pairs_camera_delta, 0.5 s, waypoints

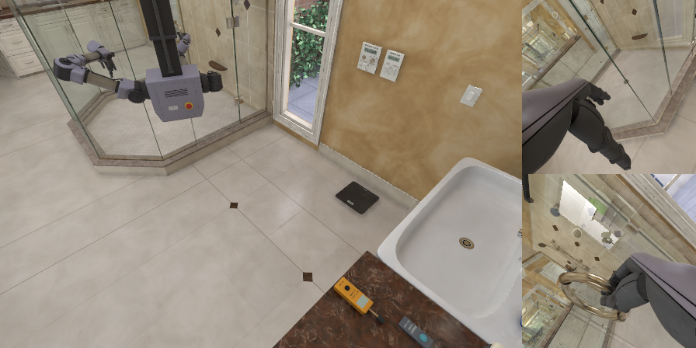R -638 -1103 2201, -70 -49 52, 72 -49 49, 0, tips 15 38 125, 21 53 126, 5 50 125, -12 56 122, -31 60 110. L -1002 -687 1876, 1 71 70, 26 67 -69, 96, tips 15 12 123, 26 -105 124, 5 -106 125, -16 -106 122, -40 -102 103. Base. Camera 2004, -1 -71 -70

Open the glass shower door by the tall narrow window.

R: position x=+13 y=+7 z=-9 rotation rx=+0.6 ry=+0.1 rz=+0.4 thumb thumb_x=+6 thumb_y=+38 thumb_z=-23 index index_x=-2 index_y=-25 index_z=-12 middle middle_x=+0 middle_y=-10 middle_z=-6 ring ring_x=+0 ring_y=-8 ring_z=-2 little little_x=+0 little_y=-5 little_z=-1 | L: position x=+0 y=+0 z=+0 | base forward=+0 left=+0 turn_left=+0.0
